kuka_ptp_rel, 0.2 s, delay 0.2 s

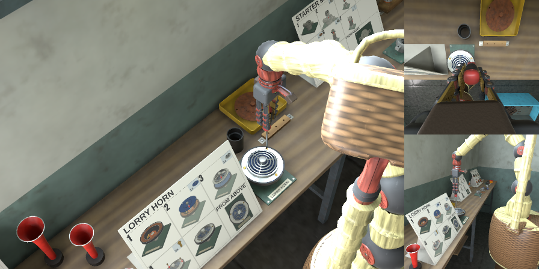R joints -7 8 24 98 0 50 -18, 562 69 252, 0 0 -100, 43 -90 0, 30. Torso joints 260. Base. Camera -312 505 1552, 56 -14 -82, -34 -94 -7

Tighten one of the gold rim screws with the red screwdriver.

GRIP(0.3)
